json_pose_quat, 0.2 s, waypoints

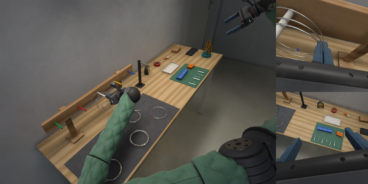R 629 -287 423, 61 44 -66, 73 -64 25, 110. L 755 465 135, 81 38 -44, 42 -91 0, 1. Base. Camera -9 648 763, 70 -35 -62, -48 -88 -5
{"right": {"position": [0.629, -0.287, 0.423], "rotation": [0.060, -0.807, -0.421, -0.409], "gripper": 0.110}, "left": {"position": [0.755, 0.465, 0.135], "rotation": [0.115, -0.829, -0.181, -0.516], "gripper": 0.001}, "base": [0.000, 0.000, 0.000]}

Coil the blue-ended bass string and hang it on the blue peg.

{"right": {"position": [0.629, -0.287, 0.422]}, "left": {"position": [0.746, 0.461, 0.149], "rotation": [0.115, -0.828, -0.181, -0.517], "gripper": 0.000}}
